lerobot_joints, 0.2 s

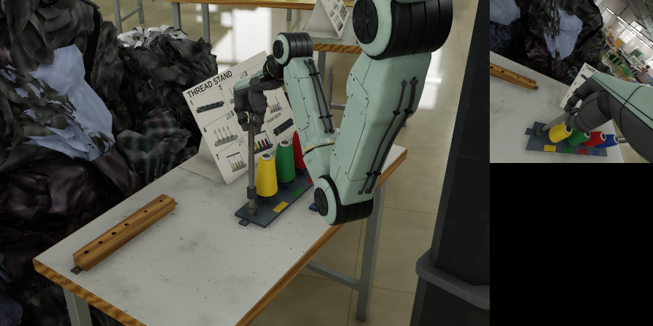R joints 27 11 125 11 -99 -13, 546 -171 1040, 1 0 -100, 99 -15 1, 0, tips 14 41 149, 28 66 150, 8 54 84, -14 50 75. Torso joints 728. Camera -336 761 1695, 60 -62 -51, -72 -69 -1
{"j1.pos": 26.8, "j2.pos": 10.9, "j3.pos": 124.9, "j4.pos": 10.9, "j5.pos": -99.5, "j6.pos": -12.6, "grip.pos": 0, "thumb_x.pos": 14.2, "thumb_y.pos": 41.3, "thumb_z.pos": 148.9, "index_x.pos": 28.5, "index_y.pos": 66.4, "index_z.pos": 149.9, "middle_x.pos": 8.3, "middle_y.pos": 53.7, "middle_z.pos": 83.7, "ring_x.pos": -13.5, "ring_y.pos": 50.3, "ring_z.pos": 75.2, "t1.pos": 728.1}

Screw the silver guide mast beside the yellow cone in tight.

{"j1.pos": 26.8, "j2.pos": 10.9, "j3.pos": 125.0, "j4.pos": 10.8, "j5.pos": -99.5, "j6.pos": -12.6, "grip.pos": 0, "thumb_x.pos": 25.8, "thumb_y.pos": 54.8, "thumb_z.pos": 143.9, "index_x.pos": 24.7, "index_y.pos": 54.6, "index_z.pos": 145.0, "middle_x.pos": 8.3, "middle_y.pos": 53.6, "middle_z.pos": 83.3, "ring_x.pos": -13.5, "ring_y.pos": 50.3, "ring_z.pos": 74.4, "t1.pos": 728.2}
